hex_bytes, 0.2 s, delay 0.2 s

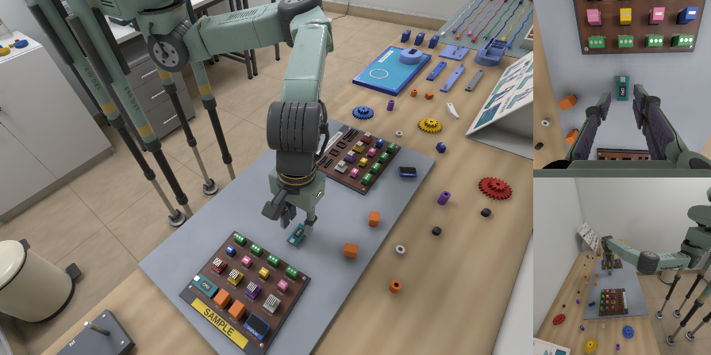R 13 500 313, 0 100 0, -79 0 61, 36. Base. Camera 570, -8 75 66, 99 10 0

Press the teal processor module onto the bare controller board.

80C80D880800800800B2E800800800
